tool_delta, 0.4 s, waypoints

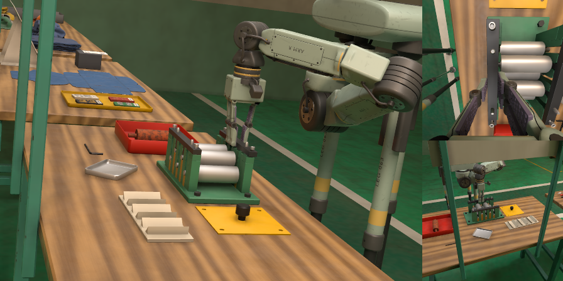R 111 353 1661, 0 100 0, -95 0 -31, 20. Base. Camera 474, 3 22 98, 99 -13 0

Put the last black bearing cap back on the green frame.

R499506499500500500480 B500500500
